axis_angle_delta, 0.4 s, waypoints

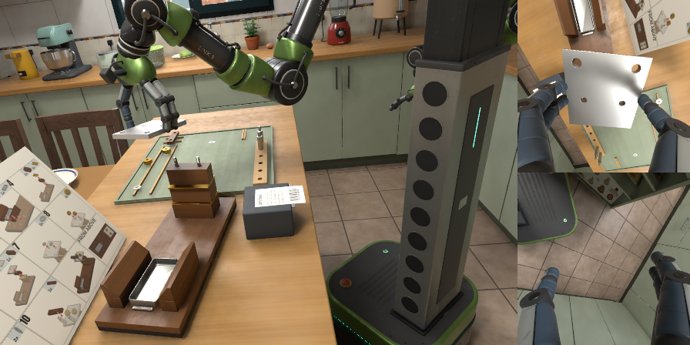R 151 -223 856, 42 -2 -91, 91 -4 42, 126, tips 0 -75 146, 12 74 147, -12 74 147. L 171 740 1138, -13 5 -99, 90 42 -9, 98, tips 0 57 145, 12 -57 146, -12 -57 147. Base. Camera -565 978 1386, 73 -50 -47, -61 -78 -11

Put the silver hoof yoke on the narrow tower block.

right position: 0.0 0.0 0.0; index: 0.0 0.0 0.0; middle: 0.0 0.0 0.0
left position: -1.8 -5.1 -3.4; rotation: -0.07 -0.43 0.90 18.1; gripper: 8.3; thumb: 0.0 -2.8 -0.1; index: 0.0 2.4 0.0; middle: 0.0 2.3 0.0
base: 0.0 0.0 0.0
